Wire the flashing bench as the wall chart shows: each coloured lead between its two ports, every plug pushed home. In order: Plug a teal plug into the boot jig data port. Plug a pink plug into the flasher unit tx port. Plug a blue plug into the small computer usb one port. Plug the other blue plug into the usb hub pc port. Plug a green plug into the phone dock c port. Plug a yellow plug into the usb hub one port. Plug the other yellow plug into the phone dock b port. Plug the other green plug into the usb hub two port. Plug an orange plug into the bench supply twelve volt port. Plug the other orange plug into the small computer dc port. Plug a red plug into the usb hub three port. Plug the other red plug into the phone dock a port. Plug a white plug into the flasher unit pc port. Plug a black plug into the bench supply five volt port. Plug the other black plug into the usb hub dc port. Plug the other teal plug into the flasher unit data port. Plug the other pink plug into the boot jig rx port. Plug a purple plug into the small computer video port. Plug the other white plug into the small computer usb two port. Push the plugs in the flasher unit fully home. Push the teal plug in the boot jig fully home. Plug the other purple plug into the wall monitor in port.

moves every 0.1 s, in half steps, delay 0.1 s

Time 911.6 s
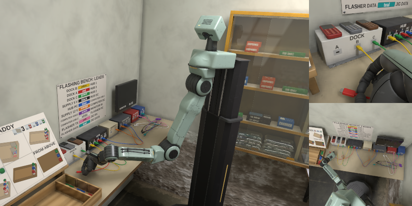C518 R411699525447584486476500597000t522544629i525562631m508553576r486551567e530666541

R506490521494540500500i501494496
R506490521494540500500t501507497i501493496
R509490522494540500500i501493495
R507490523494540500500t501509496i502492495
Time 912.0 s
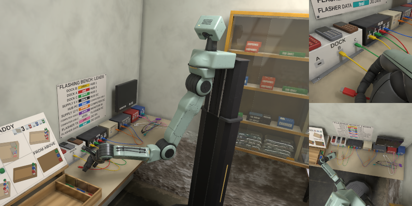C518 R412697530444583498505505600000t522544629i525562631m508554576r486551567e524663538

R506490521496540499500t501509495i502491494
R506490521496542499500t501510495
R505490524494542502500i501490494
R504490522494536502500
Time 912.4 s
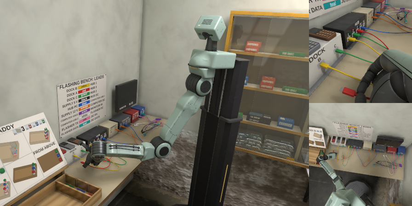C518 R414694536445583512535510593000t522545629i526562631m508554576r486551567e516659535

R504494513498520501500
R501498504500506500500t501507497i499493495
Rt501506497
R499500498t501504498i498495496
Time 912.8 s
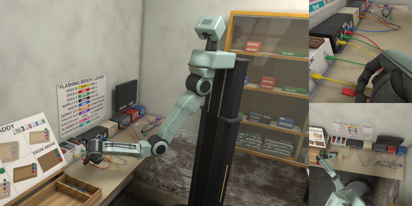C518 R414693539447583518547512587000t522545629i527562632m508554576r486551567e512656534

hold
R500500500m500500501r500500501
B504500500
B515500500
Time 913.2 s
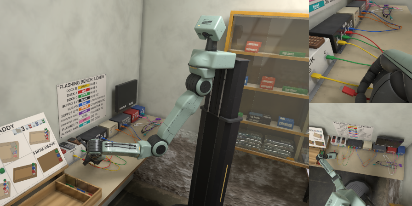C518 R414693538447583518547512587000t522545629i525562631m508554576r486551568e512656534

B526500500
B531500500
B525500501
B512500501
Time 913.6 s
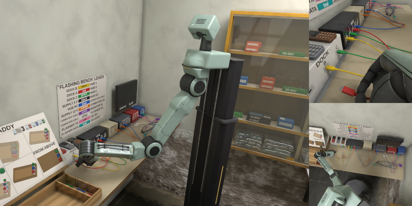C518 R404694533447583518547512588000t522545629i525562631m508554577r486551568e503656529

hold
hold
hold
hold
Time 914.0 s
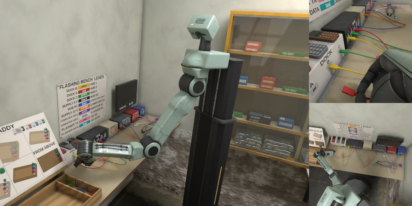C518 R404693533446583517547512588000t522545629i525562631m508554577r486551568e501656528

hold
hold
hold
hold
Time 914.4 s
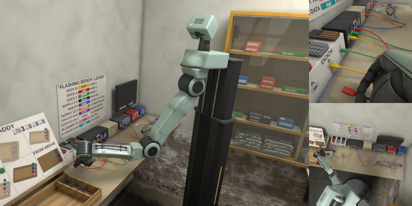C518 R404693532447583518547512588000t522545629i525562631m508554577r486551568e501656528

hold
R483514507500496494500
R471524515500492487500
R479518513499494490500t501505498
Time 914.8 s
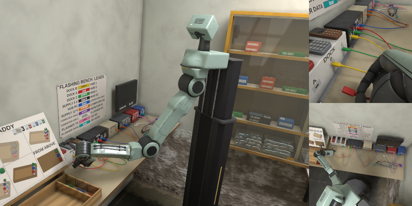C518 R401695533449584517545510589000t522545629i525562631m508554577r486551568e499655528

Rt501506497i501494496
Rt501505498m500500499r500500499
Ri501495497
Rm499500500
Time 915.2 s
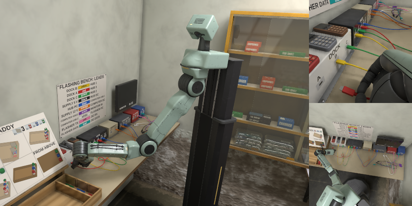C518 R400697534451586515544509589000t522545629i525562631m508554576r486551568e497653528

Rm500500501r500500501
R498500501
R478502511498500499500
R451506523494500495500
